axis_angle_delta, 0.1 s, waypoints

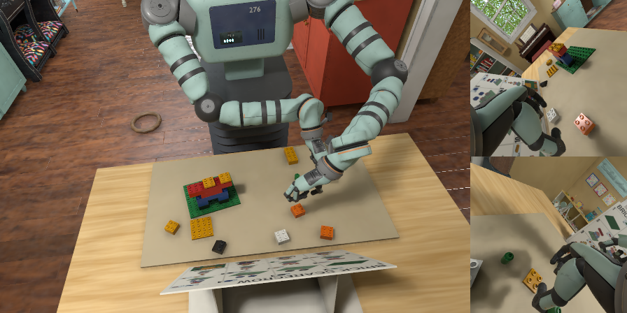R 379 189 830, 0 0 -100, 98 19 0, 25, tips 13 13 91, 13 66 91, 5 37 62. L 517 99 896, 0 0 -100, -21 98 0, 28, tips 13 -11 90, 13 -67 91, 5 -37 62. Base. Camera 965 -72 1594, -67 0 -75, 9 99 -8

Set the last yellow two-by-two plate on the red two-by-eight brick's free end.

right position: 0.0 0.0 -2.0; rotation: -0.43 0.40 0.81 0.3; gripper: 2.6; thumb: 0.0 -0.1 0.0; index: 0.0 0.0 0.1; middle: 0.0 0.0 -0.2
left position: 0.0 0.0 0.0; rotation: -0.27 -0.05 0.96 0.9; gripper: 2.8; thumb: 0.0 -0.1 0.0; index: 0.0 0.0 0.0; middle: 0.0 0.0 0.0
base: 0.1 0.0 0.0
